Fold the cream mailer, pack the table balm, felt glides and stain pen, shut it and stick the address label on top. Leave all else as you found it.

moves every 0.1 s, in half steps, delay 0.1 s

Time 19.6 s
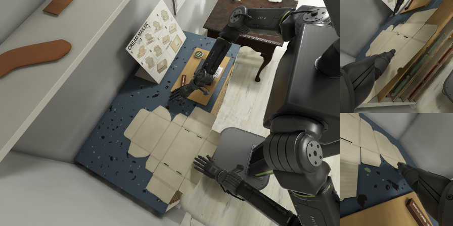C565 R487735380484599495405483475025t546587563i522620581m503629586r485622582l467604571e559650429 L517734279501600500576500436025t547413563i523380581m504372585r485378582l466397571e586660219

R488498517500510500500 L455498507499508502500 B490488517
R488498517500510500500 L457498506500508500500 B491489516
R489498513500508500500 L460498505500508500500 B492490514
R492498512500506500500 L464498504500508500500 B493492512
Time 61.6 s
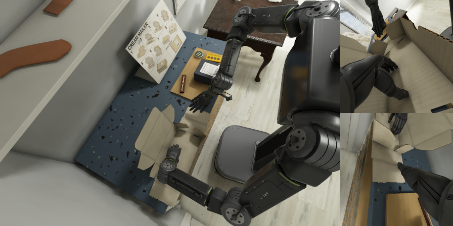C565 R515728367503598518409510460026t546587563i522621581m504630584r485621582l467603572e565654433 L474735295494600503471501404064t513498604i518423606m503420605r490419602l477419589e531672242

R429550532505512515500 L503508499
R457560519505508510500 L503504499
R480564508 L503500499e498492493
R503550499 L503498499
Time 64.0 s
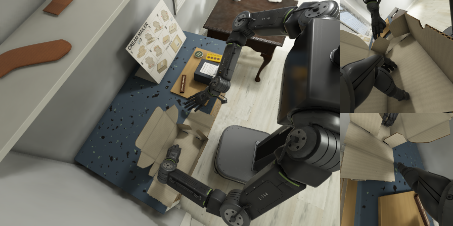C565 R510731369496598521406503467024t546587563i522619584m504629585r485621582l467603572e565657430 L474735295493600503471501404070t513502605i517420606m503419605r490419602l477419589e530670241

Li501499499
hold
Lt500499500
R498500499
R497500497 Li499500501
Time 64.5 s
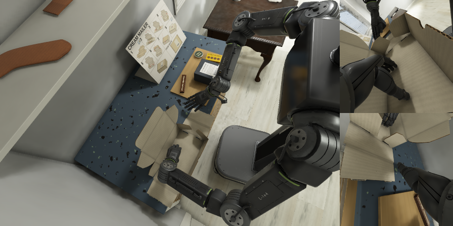C565 R510731369496598521406503467024t546587563i522619584m504629586r485621582l467603572e565657430 L474735296493600502471500404071t513503605i518419605m504419605r490419602l477419589e530670241

hold
Lt500498500
Li500501500
hold
Lt500498500
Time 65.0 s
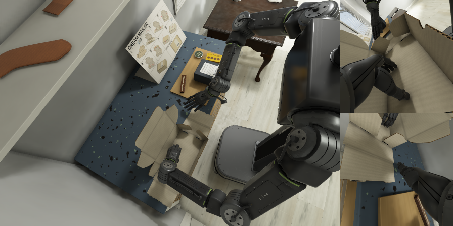C565 R510731369496598521406503467024t546587563i522619584m504629586r485621582l467603572e565658430 L474735295493600503471500404071t513502604i518418605m504419605r490419602l477419589e530670241

Li500502500
R508500494498500499500 Lt500498500
R526502486496502499500
R553506472494504500500
R584510456490506499500
R608514443487508500500e545540493 Lt500497500
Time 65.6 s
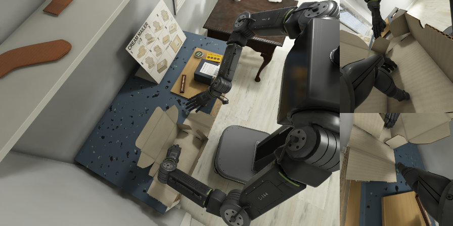C565 R514732367496598519405503468024t546587563i522619584m504629586r485621582l467603572e568660430 L474735295493600503471501404071t513503604i518419605m504419605r490419602l477419589e530670241

R621516435484508498500e550546490 Lm499499501
R626516433484510498500e552548485
R629516431484510496500i500502497e558552480 Lt500497501i500502501m499499501
R628514433484510496500e560552475
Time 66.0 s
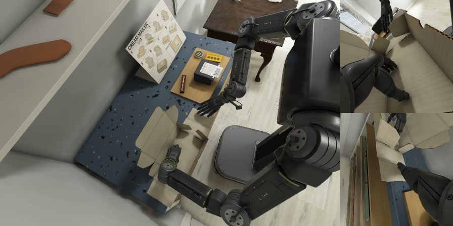C565 R532734357498599511404501472024t546587563i522619583m504629586r485621582l467603572e576667428 L474735295493600503471501404071t513502604i518419605m503419605r490419602l477419589e530670241

R626516433484510496500e561550471 Lt500497501i500503501
R612524438485510499500e558548468
R590538445486510503500e553546464
R559558460489512507500e544542461
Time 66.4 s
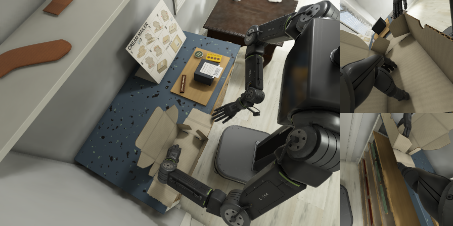C565 R549737348499600504403500476024t546587563i522619584m504629586r485621582l467603572e583673424 L474735295493600503471501404071t512502604i517419606m503419605r490419602l477419589e530670241

R527578472492514510500e535540455
R492576487496512511500e516528461
R460552500497508508500e494514476 Lm500499501
R435524511e475498493
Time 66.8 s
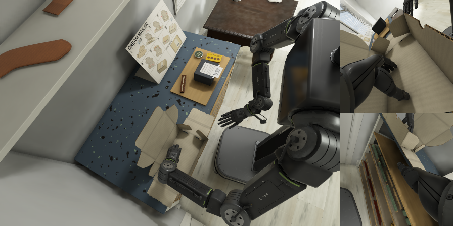C565 R555748342494600499401494484024t546587563i522619584m504629586r485621582l467603572e589680417 L474735295493600503471501404071t512502604i517419606m503419605r490419602l477419589e530670241

R419506518e463488504
R427486519e464482512 Lt501496501i501503500
R452462517500496500500
R469438514500488500500r500499501
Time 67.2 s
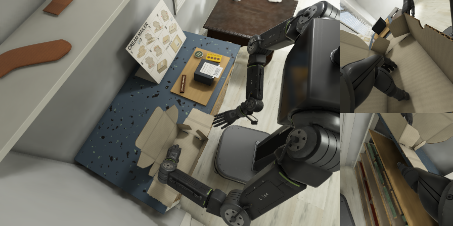C565 R545749344493600499401493485024t546587563i522619584m504629586r485621582l467603572e585679417 L474735295493600503471501404071t512502604i517419606m503419605r490419602l477419589e530670241

R478420513501480498500
R472408513501472496500e461446550 Li500502500
R463400514502464494500r500500501e445432553
R450398510503458492500m500498502r500501499e431420550
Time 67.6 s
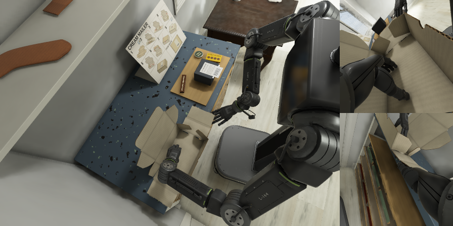C565 R540737347494600498403494475024t546587563i522619583m504628587r485620583l467603572e579671426 L474735295493600503471501404070t512502605i518420605m503419605r490419602l477419589e530670241

R437402505503454492500r500501499e422414540
R427410497503454491500i500502497m500501498e414410526
R421416489505454491500m500502497e407408511
R420424480506454489500i501503495e401406496 Lt501496500i500501500
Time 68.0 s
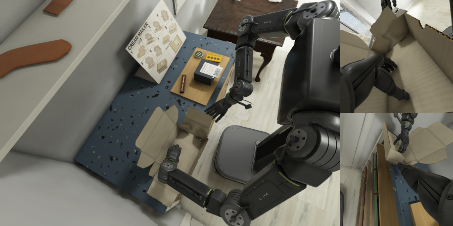C565 R533724348498600499411498455023t546587563i522618585m504627588r485621582l467603572e570661430 L474735295493600503471501404070t513502605i518420605m503419605r490419602l477419589e530670241

R418432473508454490500i501504494e397406480 Li500501501
R424444469508458488500i501504494m500501499
R438456471508466490500
R457470478505476493500i500500499 Li499501500
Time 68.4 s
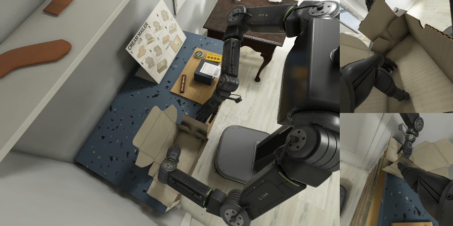C565 R520713344504600504426506433023t546587563i523619583m504627587r485622582l467603572e551644427 L474735295493600503471501404070t513502604i518420606m503419605r490419602l477419589e530670241

R475482487m500502498
Rm500502497 Lt500496501i499501500
Ri500500499m500503497
Ri500503496 Lm500500501
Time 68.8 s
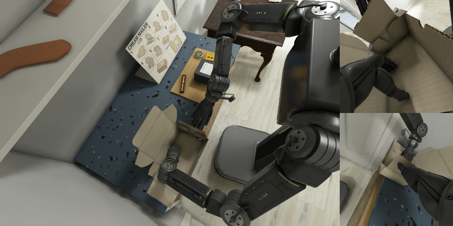C565 R516710342506600506431508428023t546587563i522617586m504628587r485622582l467603572e548641425 L474735295493600503471501404070t513502604i518420605m503419605r490419602l477419589e530670240

hold
Li499500500
Rt503499501i500502498m500499501
Rt516485509i499496504m500494505r500498502
Rt518461524i497486512m500486511r501491508l502497503
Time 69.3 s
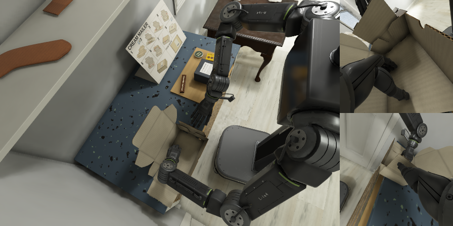C565 R515710342505600506431508428025t548586563i522618585m503629586r485622582l467603572e548641425 L474735295493600503471501404070t512502605i517420605m503419605r490419602l477419589e530670241

Rt501437536i496478516m500472516r503480515l504494506 Li501500500
Rt465424534i497478514m500474513r504475516l507489510
Rt453438519m500478508r503482511l508487511 Lm500501501
Rt459461505i499491504m500487503r501490505l506491508
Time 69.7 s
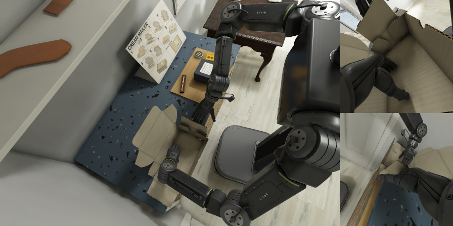C565 R515710342505600506431508428068t544517604i518596601m503599604r489600598l472595580e548641425 L474735295493600503471501404070t513502605i517420605m504419605r490419602l477419589e530670240

Rt483482498m500490501r500493503l503495504
Rt494492498m500493500
R496500499497498501500t496501500i500496501m500498500r500493501l501498502
R489498496495492502500t496509502i500493502
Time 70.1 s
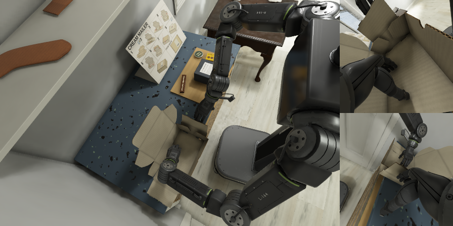C565 R515710342505600506431508428080t516490604i518589604m503587605r489591602l476588586e548641425 L474735295493600503471501404070t513502605i518420605m504419605r490419602l477419589e530670240

R478496490491486507500t498521504i500488503m500497501r500496500l500498501
R467494486485478512500t500531502i500483503m500493501
R461492479482476515500t501530500i500484502m500492501r500498500l500498501 Li500499500
R459494477482478515500t501525497i500487500m500493500
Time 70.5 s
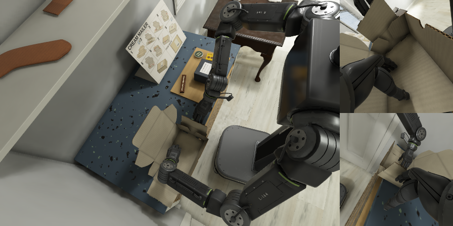C565 R512709340501600501437502422051t513515607i517574608m503582606r489586602l476585587e547640425 L474735295493600503471501404070t513502605i518420605m504419605r490419602l477419589e530670240

R463494472483482513500t501516494i500490498m500491498r500497500l500498501 Lm499501500
R470494470485490512500t499482498i500503497m500490498r500486500l501488504
R475496468488494509500i500506498m500491498r500487500
R478498467491498507500t499473501i500512499m500500499r500496500l501495502
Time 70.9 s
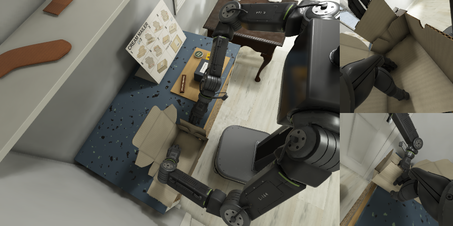C565 R506708336495600492445491417032t513523604i517566606m503570605r489577602l477578590e546640423 L474735295493600503471500404070t513502605i517420605m503419605r490419602l477419589e530670240

R480502467492498506500t500493500i501500500m500494500r500494500l500495501
R482506468492500506500t500495500i500503500m500501501r500501500l500502500 Li501499500m499502501
R483510471t500496500i500503500m500504501r500502500l500501500
R485516471494500504500t500492500i500508500m500512501r500508500l500505499
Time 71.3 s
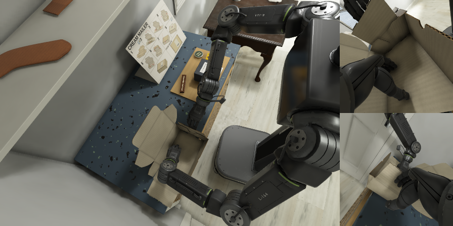C565 R503708331492599488446485417048t513507604i518571605m503566605r489572602l477574592e545643420 L474735295493600502471500404070t513502605i517419605m503419605r490419602l477419589e530670240

R486520474m500514501l500505498
R485524476i500505500m500512500
R488528479i500505500 Li502499499
R490532481
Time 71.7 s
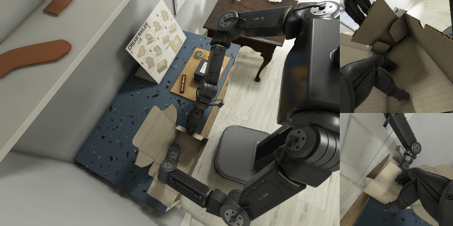C565 R501711327491598486446483418065t513500605i518577605m503579606r489579602l477577591e544646416 L474735295493600503471501404070t512502605i517420605m503419605r490419602l477419589e530670241

R490534486i500504500
R493536489m499500500 Lm500502501
R496532494m500499500 Li499501501
Ri499501499m500498500
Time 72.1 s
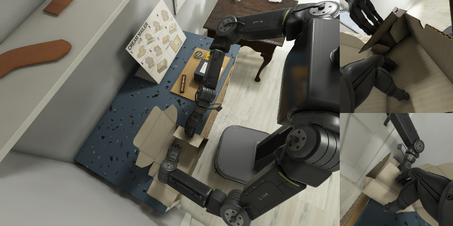C565 R500716325490598485446482418069t513500604i518581606m503583605r489579602l478577591e544649414 L474735295493600503471500404071t512502604i519419605m503419605r490419602l477419589e530670241

R500508500i499500499m500496500e499498497 Lt501495500
R501490503m500496501e497488503 Li499501500
R502474505i499499500m500495501e494476511
R504462508i500499500m500494501e495472515
